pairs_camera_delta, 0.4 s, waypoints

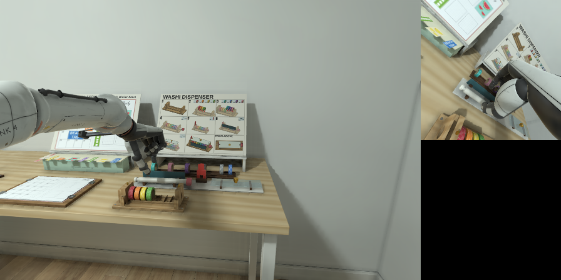R -223 89 824, 23 86 45, 11 -49 87, 29, tips 21 31 177, 22 102 178, 9 62 105, -14 57 93, -31 56 84. Base. Camera 1169, -1 -97 -25

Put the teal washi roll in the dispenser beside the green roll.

position x=-26 y=-17 z=+138 rotation rx=+1.0 ry=-0.1 rz=-0.1 grip=-1 thumb thumb_x=+0 thumb_y=+0 thumb_z=+0 index index_x=+0 index_y=+0 index_z=+0 middle middle_x=+0 middle_y=+0 middle_z=+0 ring ring_x=+0 ring_y=+0 ring_z=+0 little little_x=+1 little_y=+0 little_z=+0 | base forward=+0 left=+0 turn_left=+0.0
